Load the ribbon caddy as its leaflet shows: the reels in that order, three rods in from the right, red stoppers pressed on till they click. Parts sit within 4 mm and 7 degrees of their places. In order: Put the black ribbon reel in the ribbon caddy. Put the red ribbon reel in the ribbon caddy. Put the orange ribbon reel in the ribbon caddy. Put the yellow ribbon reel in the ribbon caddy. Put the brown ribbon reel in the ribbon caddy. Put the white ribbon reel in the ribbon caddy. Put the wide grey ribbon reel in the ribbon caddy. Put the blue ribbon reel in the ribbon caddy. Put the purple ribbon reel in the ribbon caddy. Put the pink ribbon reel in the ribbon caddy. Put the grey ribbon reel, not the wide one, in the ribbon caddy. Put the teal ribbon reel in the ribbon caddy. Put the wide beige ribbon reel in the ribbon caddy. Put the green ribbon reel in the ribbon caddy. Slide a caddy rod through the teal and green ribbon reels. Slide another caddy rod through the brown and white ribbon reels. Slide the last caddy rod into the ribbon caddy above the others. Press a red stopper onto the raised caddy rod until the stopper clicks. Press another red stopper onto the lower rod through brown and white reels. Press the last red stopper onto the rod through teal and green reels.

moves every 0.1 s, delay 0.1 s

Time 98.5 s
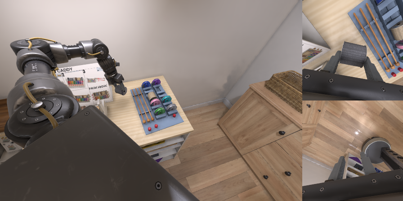C550 R644603242500600500451500413040e642519183 L442641393513599507590491458058e391555348 E540550

L446498476495486502500
L446498477496486502500
L446499476496486502500e474497468
L446499475495486502500e476499468
L446499476495486502500e479493469
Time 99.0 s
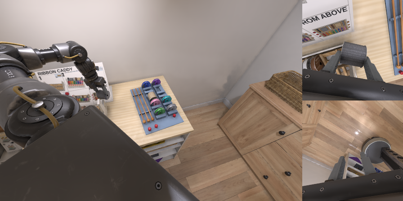C550 R644602242500600500451500413040e642519183 L414640381509600502598492482058e377553332 E540550

L446499476495486503500e482485472
L446498476496486503500e486478474
L447498476496487503500
L447497477496487502500
L447498476496486502500
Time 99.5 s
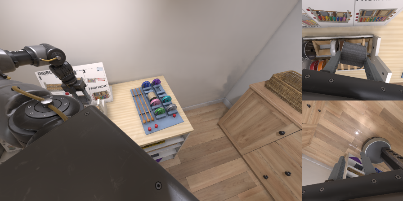C550 R644603242500600500451500413040e642519183 L387640369505600496600495506058e369545319 E540550

L448498477496486503500
L451499478496487503500
L462499483497490502500
L474499488498493501500e498501495
L487499494
